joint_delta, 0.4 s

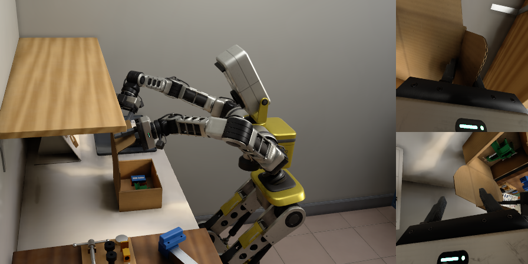R joints 104 40 -78 82 101 -67 -4, 583 -115 1019, 47 53 -71, -75 66 0, 78. L joints 134 26 -122 106 43 -59 11, 597 91 1047, 97 -3 -26, 26 -1 97, 30. Torso joints 238. Base. Camera 784 1537 1779, -28 -86 -43, -96 28 7

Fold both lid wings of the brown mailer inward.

R500500500500500500500500 L428496463564209371675485 B500500500
